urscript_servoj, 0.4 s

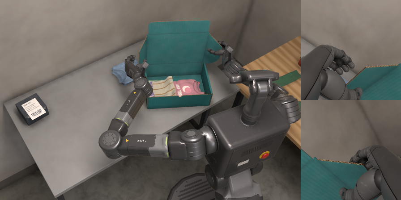R joints 44 31 -41 128 -11 -94 132, 543 -170 254, 86 38 -34, 41 -91 0, 44, tips 15 18 125, 21 76 125, 4 77 125, -12 77 121, -28 79 109. L joints 64 61 -63 116 15 -49 145, 596 221 257, 67 -67 -31, -71 -71 0, 43, tips 15 -18 124, 21 -76 125, 4 -76 125, -12 -77 122, -28 -79 109. Torso joints 286. Base. Camera -538 682 1560, 54 -26 -80, -39 -92 3
servoj([0.7646, 0.5489, -0.7234, 2.2269, -0.1861, -1.6448, 2.3109]) # right
rq_move(139) # right
set_thumb([0.015, 0.018, 0.125]) # right
set_index([0.021, 0.076, 0.125]) # right
set_middle([0.004, 0.077, 0.125]) # right
set_ring([-0.012, 0.077, 0.121]) # right
set_little([-0.028, 0.079, 0.109]) # right
servoj([1.1223, 1.0632, -1.1009, 2.0167, 0.2566, -0.8508, 2.5392]) # left
rq_move(141) # left
set_thumb([0.015, -0.018, 0.124]) # left
set_index([0.021, -0.076, 0.125]) # left
set_middle([0.004, -0.076, 0.125]) # left
set_ring([-0.012, -0.077, 0.122]) # left
set_little([-0.028, -0.079, 0.109]) # left
set_torso([0.286])
set_base([0.000, 0.000, 0.0000])

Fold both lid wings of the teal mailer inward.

servoj([0.7934, 0.4924, -0.7741, 2.1850, -0.2920, -1.7250, 2.3480]) # right
rq_move(138) # right
set_thumb([0.015, 0.017, 0.125]) # right
servoj([1.1577, 0.9509, -1.1152, 1.9084, 0.2331, -0.8918, 2.5326]) # left
rq_move(139) # left
set_ring([-0.012, -0.076, 0.122]) # left
set_little([-0.027, -0.078, 0.109]) # left
set_base([0.000, 0.000, 0.0001])
